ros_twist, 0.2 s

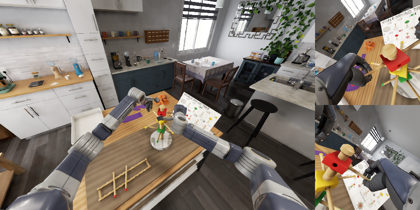R 657 -132 1228, 52 -13 -85, 83 -18 53, 5, tips 15 36 124, 24 57 125, 6 57 125, -10 42 56, -22 42 51. L 703 59 1228, 8 -3 -100, -97 23 -9, 6, tips 14 -36 124, 24 -57 125, 6 -57 125, -10 -43 56, -22 -42 51. Base. Head 0 37. Camera 123 0 1712, 79 0 -61, 0 -100 0

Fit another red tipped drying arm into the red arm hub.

right_twist: {linear: {x: 0.004, y: 0.018, z: 0.000}, angular: {x: 0.00, y: 0.00, z: 0.00}}
right_gripper: {position: 0.000}
right_thumb: {thumb_x: 0.000, thumb_y: 0.000, thumb_z: 0.000}
right_index: {index_x: 0.000, index_y: 0.000, index_z: 0.000}
right_middle: {middle_x: 0.000, middle_y: 0.000, middle_z: 0.000}
right_ring: {ring_x: 0.000, ring_y: 0.000, ring_z: 0.000}
right_little: {little_x: 0.000, little_y: 0.000, little_z: 0.000}
left_twist: {linear: {x: -0.004, y: -0.018, z: 0.001}, angular: {x: 0.00, y: 0.00, z: 0.00}}
left_gripper: {position: 0.000}
left_thumb: {thumb_x: 0.000, thumb_y: 0.000, thumb_z: 0.000}
left_index: {index_x: 0.000, index_y: 0.000, index_z: 0.000}
left_middle: {middle_x: 0.000, middle_y: 0.000, middle_z: 0.000}
left_ring: {ring_x: 0.000, ring_y: 0.000, ring_z: 0.000}
left_little: {little_x: 0.000, little_y: 0.000, little_z: 0.000}
cmd_vel: {linear: {x: 0.000, y: 0.000}, angular: {z: 0.00}}
head: {pan: 0.00, tilt: 0.00}
